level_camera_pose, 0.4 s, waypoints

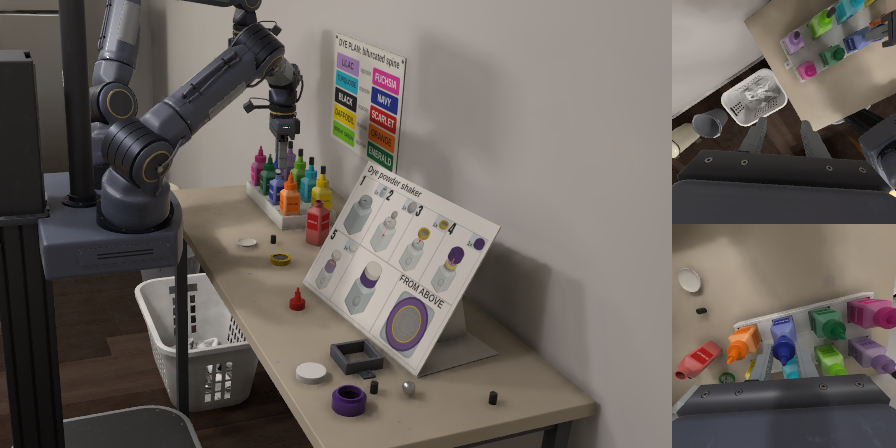R -111 594 1992, 0 100 0, -25 0 97, 30. L -233 430 2225, 0 100 0, -21 0 -98, 49. Base. Camera 1582, 2 36 93, 100 -6 0
R472649748500600500475500597030 L442608806500600500479500402049 B500500500

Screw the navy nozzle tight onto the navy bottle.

R472653748499600500475500597000 L442608806499600500478500402049
